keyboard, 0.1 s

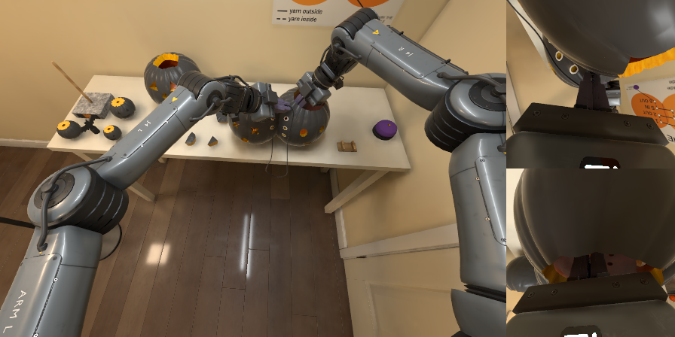R 141 508 488, -46 89 -6, 50 21 -84, 8. L 97 452 448, 76 54 36, -12 -43 90, 4. Base. Camera 634, 0 89 46, 100 0 0

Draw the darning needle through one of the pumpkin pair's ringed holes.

R> a4 f1 s1 j2 L> x4
